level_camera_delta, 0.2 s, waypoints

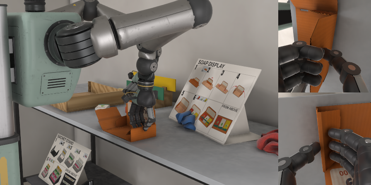R 12 403 1426, -7 99 8, -62 -10 78, 12, tips 0 -15 142, 23 15 144, 0 15 145, -23 15 144. L -11 357 1567, -27 94 -21, 74 35 58, 0, tips 0 0 145, 23 -11 108, 0 -11 108, -23 -11 108. Base. Camera 453, 0 19 98, 100 0 0

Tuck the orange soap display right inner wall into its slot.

R500508502492500493506t500496502i500504502m500501502r500503501 L500506500500500500500t500498500i500501500m500500501r500501501 B500500500
